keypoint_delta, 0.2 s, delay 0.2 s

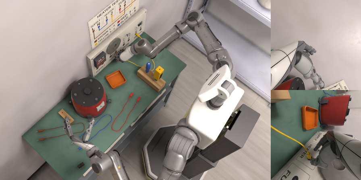R -16 1652 983, -47 64 61, -64 23 -74, 19, tips 14 26 134, 16 76 135, 7 47 79, -11 43 71. L -189 1308 410, 0 -15 99, 100 -3 -1, 104, tips 9 10 133, 25 -112 135, 7 -113 135, -11 -113 131. Base. Camera 1755, 5 92 40, 100 -6 0

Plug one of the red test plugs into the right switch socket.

R501495501498504495505503501t500500500i500499500m500500501r500500500 L500500500500500500500500500
